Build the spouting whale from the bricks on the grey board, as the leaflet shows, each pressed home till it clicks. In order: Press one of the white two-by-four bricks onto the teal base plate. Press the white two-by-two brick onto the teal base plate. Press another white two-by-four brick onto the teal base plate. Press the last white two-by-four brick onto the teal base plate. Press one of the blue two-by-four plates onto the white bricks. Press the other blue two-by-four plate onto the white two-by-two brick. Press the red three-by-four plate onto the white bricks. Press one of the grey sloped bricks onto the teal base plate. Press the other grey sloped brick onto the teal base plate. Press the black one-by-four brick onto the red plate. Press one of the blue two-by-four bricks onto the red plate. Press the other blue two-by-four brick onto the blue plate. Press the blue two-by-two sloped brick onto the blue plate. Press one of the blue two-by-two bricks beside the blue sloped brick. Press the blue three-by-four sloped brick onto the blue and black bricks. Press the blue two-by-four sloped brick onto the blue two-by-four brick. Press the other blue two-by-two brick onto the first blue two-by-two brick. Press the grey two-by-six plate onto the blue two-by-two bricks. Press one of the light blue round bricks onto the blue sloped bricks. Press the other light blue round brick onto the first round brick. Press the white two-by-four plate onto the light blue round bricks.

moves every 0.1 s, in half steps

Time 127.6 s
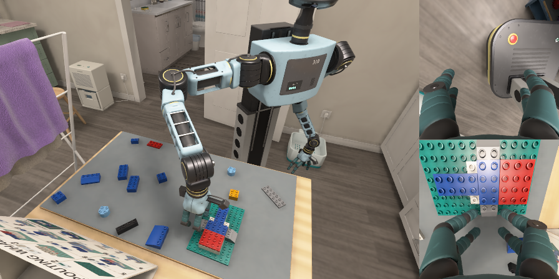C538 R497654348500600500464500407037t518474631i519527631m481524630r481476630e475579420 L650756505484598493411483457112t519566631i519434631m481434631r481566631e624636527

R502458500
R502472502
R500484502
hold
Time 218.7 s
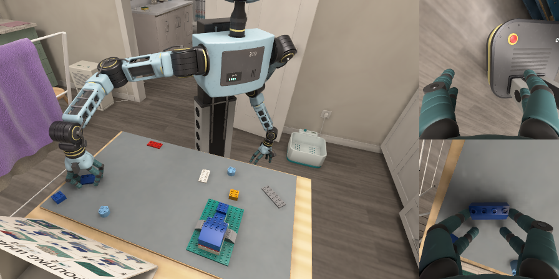C538 R395660389500600500598500521058t518463631i519538631m481523630r481477630e412587461 L592756520484598493411483457112t519566631i519434631m481434631r481566631e568636541

Rt500533490i500452481m500466483r500534483
Rt500537487i500448477m500477486r500523486
Rt500536488m500484491r500516491
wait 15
R502496502
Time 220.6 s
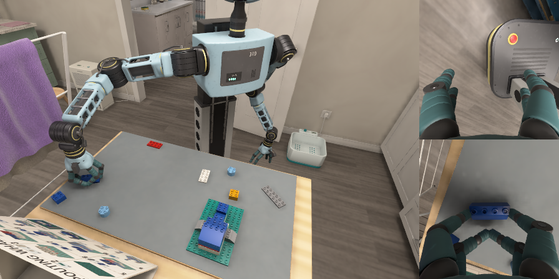C538 R395660389500600500598500521056t518465630i519537631m481505624r481495624e412587461 L592756520484598493411483457112t519566631i519434631m481434631r481566631e568636541

R502490502
R508474499e501506508
R520460495500494500500
R556450481500478500500
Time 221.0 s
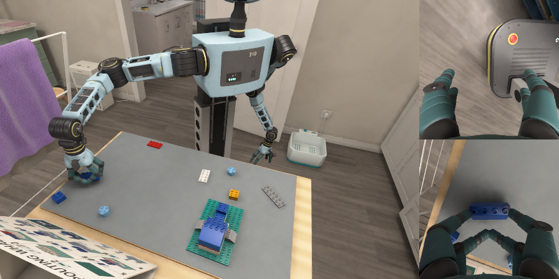C538 R397656388500600499597500523056t518465630i519537631m481505624r481495624e412587462 L592756520484598493411483457112t519566631i519434631m481434631r481566631e567636541

R596448465500460500500
R631456453500438500500
R650466446500422500500e502486449
R658472445500406500500e505486433
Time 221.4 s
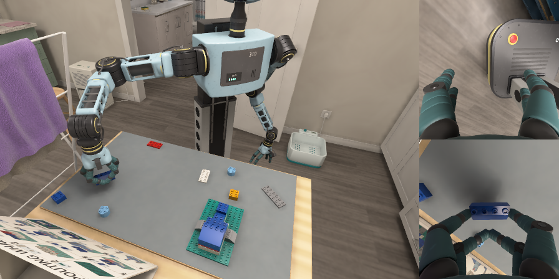C538 R419648380499600499582501557056t518465630i519537631m481505624r481495624e412585458 L592756520484598493411483457112t519566631i519434631m481434631r481566631e567636541

R660474445500396500500e512486418
R660474445502388500500e518482407
R660474445502382498500
R660474445500378498500
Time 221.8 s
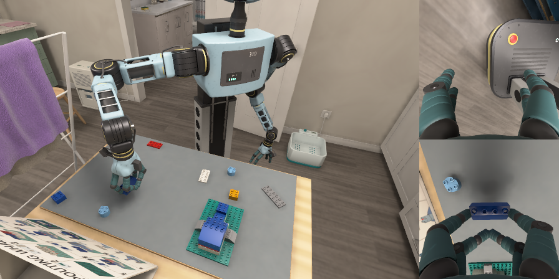C538 R446644371499600500529500596056t518465630i519537631m481505624r481495624e415582442 L592756520484598493411483457112t519566631i519434631m481434631r481566631e567636541

R660476445500378498500
R662476445500378498500
R662474445500380498500
R662474445500384498500
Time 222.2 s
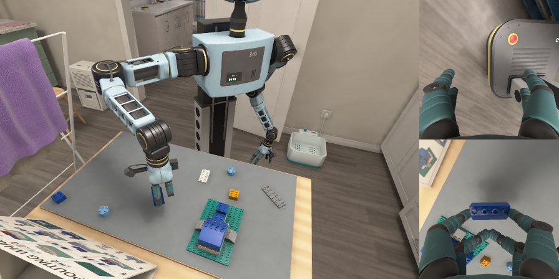C538 R473640361500600500459500591056t518465630i519537631m481505624r481495624e424575422 L592756520484598493411483457112t519566631i519434631m481434631r481566631e568636541

R661474447500390498500
R659474447500400498500e611466407
R653478450498410498500
R639488454498428498500
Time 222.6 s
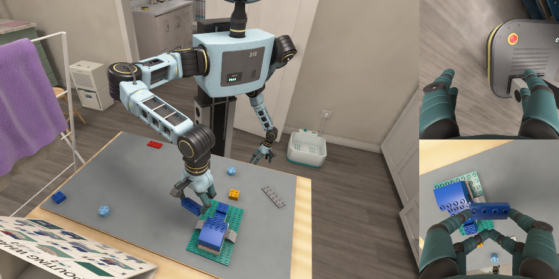C538 R500636352500600501415499553056t518465630i519537631m481505624r481495624e443570405 L592756520484598493411483457112t519566631i519434631m481434631r481566631e567636541

R620502460498444498500
R583526473498464498500
R549544486
R521546493498492498500
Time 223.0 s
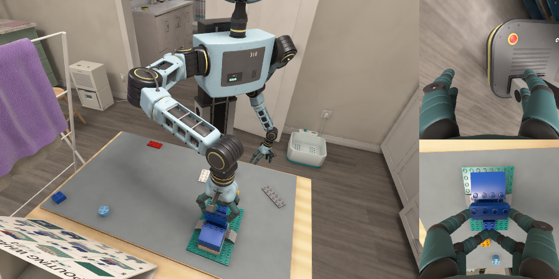C538 R513640347500600501406499535056t518465630i519537631m481505624r481495624e458571398 L593756520484598493411483457112t519566631i519434631m481434631r481566631e567636542

R508536499
R502520500
R500510502
hold
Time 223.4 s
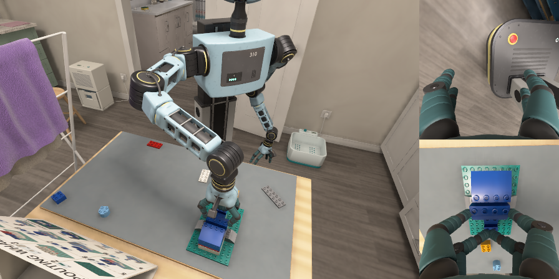C538 R514645347500600501406500534056t518465630i519537631m481505624r481495624e459573397 L592756520484598493411483457112t519566631i519434631m481434631r481566631e567636542

hold
R500500502
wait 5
R498498502
hold
hold
hold
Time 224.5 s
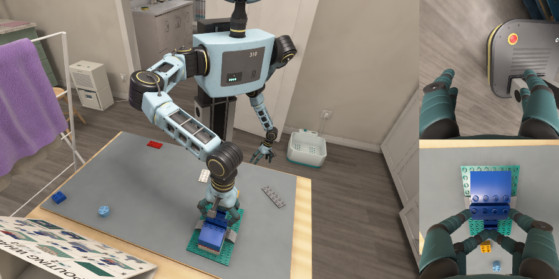C538 R514645347500600500406500534056t518465630i519537631m481505624r481495624e459573398 L593756520484598493411483457112t519566631i519434631m481434631r481566631e567636542

R498500502
R496500502
R496502501
R496502499
R498504498
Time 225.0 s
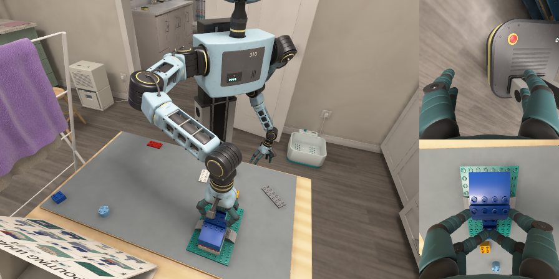C538 R513646346500600500406500534056t518465630i519537631m481505624r481495624e459573398 L592756520484598493411483457112t519566631i519434631m481434631r481566631e567636542

R500504500
R500506502
R500508502
R500512502
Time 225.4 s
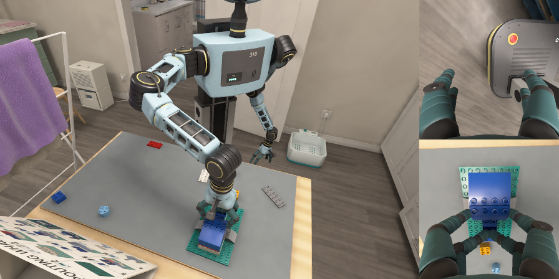C538 R513647346500600500406500534056t518465630i519537631m481505624r481495624e459574398 L593756520484598493411483457112t519566631i519434631m481434631r481566631e567636542

R500516502
R498522502
R498528502
R498528502
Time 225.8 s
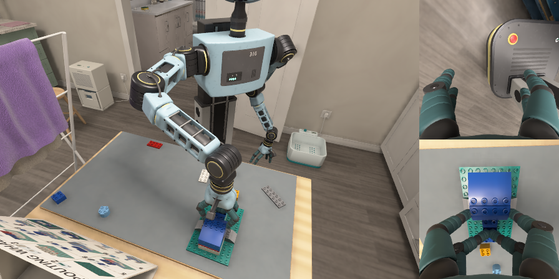C538 R513648346500600499406501534056t518465630i519538631m481505624r481495624e459574397 L593756520484598492411482457112t519566631i519434631m481434631r481566631e567636541

R498526502502500500500
hold
hold
hold
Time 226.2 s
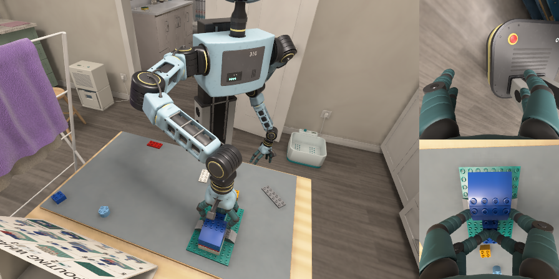C538 R513648346500600498406500534056t519466630i519538631m481505624r481495624e459574397 L593757520484598492411482457112t519566631i519434631m481434631r481566631e567636541

R498512500t500519496i500471493m500491495r500509495
R498502500t500499500i500499500m500501500r500501500
R498500500t500498500i500502500m500502500r500498500
Rt500496500i500503500m500504500r500496500
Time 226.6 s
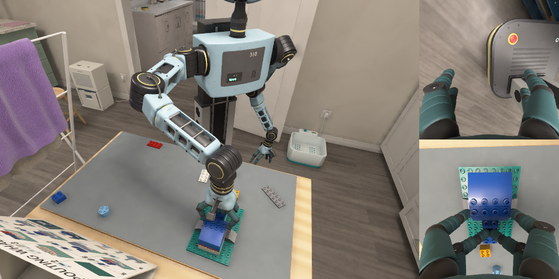C538 R513648346500600499406500534062t519463630i519541631m481508624r481493624e459574397 L593756520484598493411483457112t519566631i519434631m481434631r481566631e567636542

Rt500491500i500509500m500517503r500482503
Rt500488501i500512500m500529506r500471506
Rt500493501i500506500m500528506r500472506
R501494504t500502500i500499500m500520503r500480503
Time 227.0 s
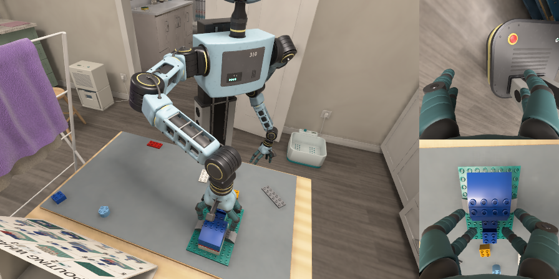C538 R513648346500600500406500534081t519453631i519549631m481534630r481466630e459574397 L592756520484598493411483457112t519566631i519434631m481434631r481566631e567636542

R500478502t500505500i500493500m500511501r500489501
R495458505t500505500i500495500m500495500r500505500
R467440510t500513500i500488500m500488500r500512500
R432436517500502500500i500488500
